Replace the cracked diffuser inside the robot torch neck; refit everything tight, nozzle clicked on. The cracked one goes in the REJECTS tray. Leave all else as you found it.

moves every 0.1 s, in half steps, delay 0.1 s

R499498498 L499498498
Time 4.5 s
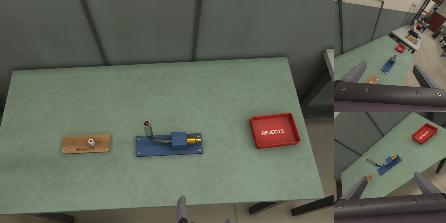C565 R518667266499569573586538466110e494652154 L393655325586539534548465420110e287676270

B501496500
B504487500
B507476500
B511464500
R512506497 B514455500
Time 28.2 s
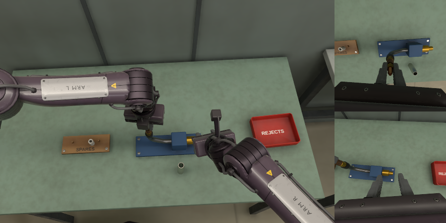C565 R525712328488582555598500521037e579637232 L480717336500600500600500501013e413623313

L499498494500388500500e511504498
L499498494500388500500e509506499
L499498494500388500500e508500498
L500500496500388500500e508502498
L500500496500388500500e506504499
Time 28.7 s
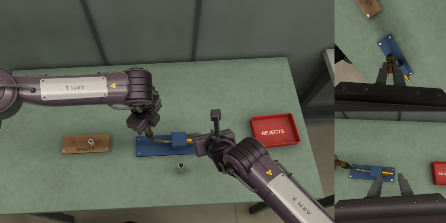C565 R525712328488582555598500521037e579637232 L480717336500600500545500589013e413623313

L500498496500388500500e508500498
L500498496500388500500e509506499
L500498496500388500500e509506499
L501498497500386500500e506504499
L499500498500396500510e504506500
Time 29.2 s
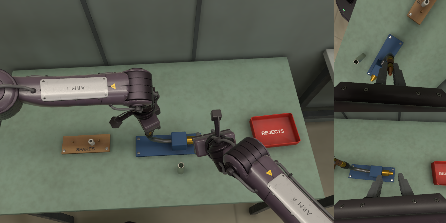C565 R525712328488582555598500521037e579637232 L480717335500600500442500582013e413623313

L499500498500436500500
L499500498500478500500
hold
hold
hold
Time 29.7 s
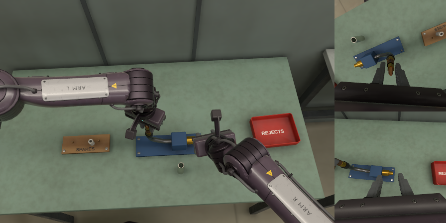C565 R525712328488582555598500521037e579637232 L480717335500600500410500543023e413624314

hold
hold
L496498498500548500500
L498498497500596500500e513474490
L499498498500612500500
L496498498500612500500
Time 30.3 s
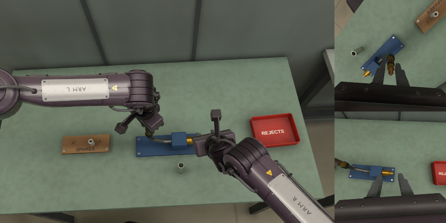C565 R525712328488582555598500521037e579637232 L480717335500600500439500580023e414621313

L496498498499612498500e515468487
L497498499499614498500
L497498499502614499500
L496498498502612499500
L496498498500612500500
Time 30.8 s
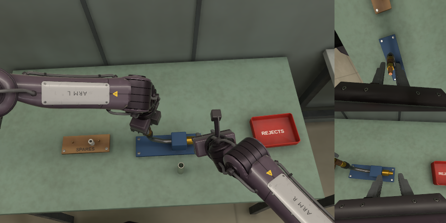C565 R525712328488582555598500521037e579637232 L480717335500600500543500590023e417612309

L497498499500612500500e510494494
L499498498500612500500e504508502
L497498499500612500500e502510503
L496500498500612500500e503506501
L496500498500612500500e504504500
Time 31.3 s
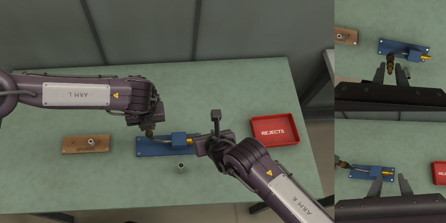C565 R525712328488582555598500521037e579637232 L480717335500600500600500504023e418610308

L499498498500612500500e503500498
L499498498499612498500e505498497
L496498498499614498500e504502500
L496498498500612500500e503504501
L496498498500612500500e504504500
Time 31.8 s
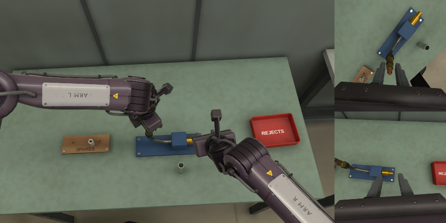C565 R525712328488582555598500521037e579637232 L480717335500600500549500413023e418609307

L499498498500612500500e504504500
L499498498500612500500e504504500
L498500497499614498477e504504500
L496500498499614498500e504504500
L497498499500604500500
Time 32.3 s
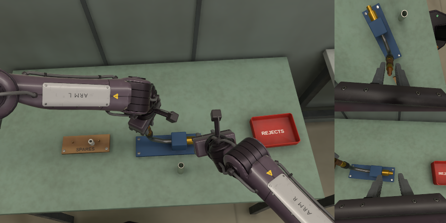C565 R525712328488582555598500521037e579637232 L480717335500600500445500416023e418609307

L497498499500564500500
hold
hold
hold
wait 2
L496498498500452500500
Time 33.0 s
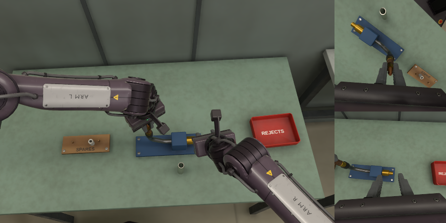C565 R525712328488582555598500521037e579637232 L480717335500600500418500443013e420608306

L496498498500404500500
L496498498500390500500
L496498498500388500500
L496498498500386500500
L496498498500386500500
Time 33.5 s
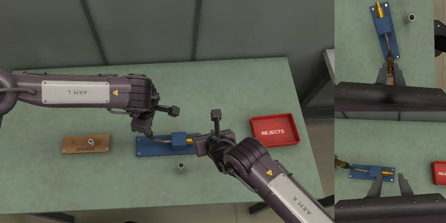C565 R525712328488582555598500521037e579637232 L480717335500600500483500401013e416614310

L497498495500388500500
L497498495500388500500
L497498495500388500500e503524505
L497498495500388500500e505514501
L497498495500388500500e509506499
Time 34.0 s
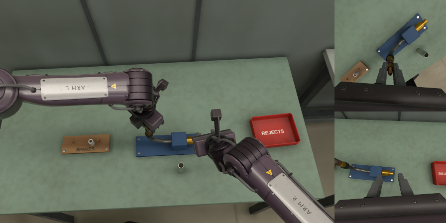C565 R525712328488582555598500521037e579637232 L480717336500600500580500440013e413622313

L497498495500388500500e509506499
L497498495500388500500e509506499
L499498494500388500500e510498497
L499498494500388500500e511494496
L499498494500388500500e511504498
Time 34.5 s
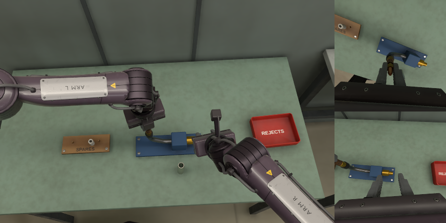C565 R525712328488582555598500521037e579637232 L480717336500600500590500543013e412623313

L499498494500388500500e509506499
L500498496500388500500e506504499
L500498496500388500500e508502498
L500498496500388500500e508498498
L500498496500388500500e508498498
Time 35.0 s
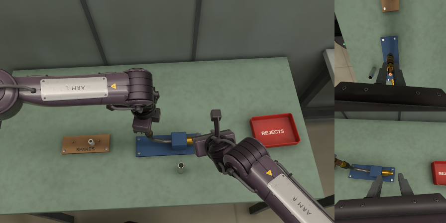C565 R525712328488582555598500521037e579637232 L480716335500600500503500600013e413623313

L500498496500388500500e506504499
L500498496500388500500e506504499
L501498497500396500510e504506500
L499498498500436500500
hold
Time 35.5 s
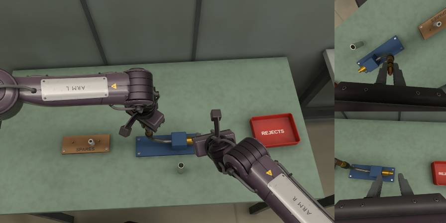C565 R525712328488582555598500521037e579637232 L480716335500600500414500551013e413623313

L499498498500498500500
hold
L496500498
hold
hold
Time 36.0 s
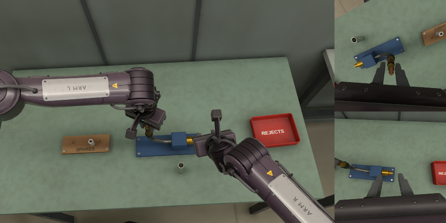C565 R525712328488582555598500521037e579637232 L480716335500600500410500543023e413624313

hold
hold
L497498499500548500500
L497498499500596500500e511476491
L498498497499612498500
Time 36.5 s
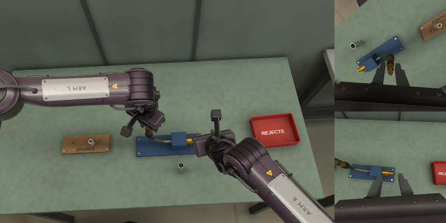C565 R525712328488582555598500521037e579637232 L480717335499600500424500565023e413623313

L498498497499612498500e514468488
L496498498502612499500
L496498498502612499500
L496498498500612500500
L497498499500612500500e522472483
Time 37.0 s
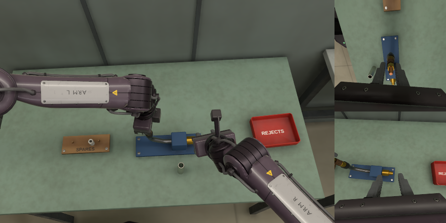C565 R525712328488582555598500521037e579637232 L480716335500600500522500597023e416614310

L499500498500612500500e518484487
L496498498500612500500e507498496
L496498498500612500500e503504501
L497498499500612500500e506502499
L497500499500612500500e507500496
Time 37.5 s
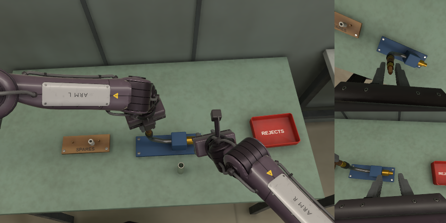C565 R525712328488582555598500521037e579637232 L480716335500600500597500525023e418610308

L499498498499612498500e505500497
L498498497499614498500e503502501
L496498498500614500500e501506502
L496498498500612500500e501506502
L497498499500612500500e503504501
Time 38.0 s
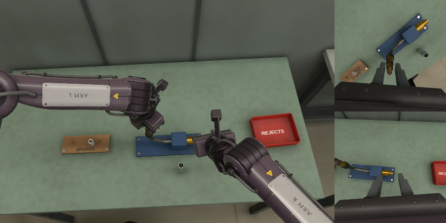C565 R525712328488582555598500521037e579637232 L480717335500600500567500426023e418609307

L497498499500612500500e504504500
L498500497499612498500e504504500
L498498497499614498500e504502500
L497498499500614500477e504504500
L497498499500612500500e504504500
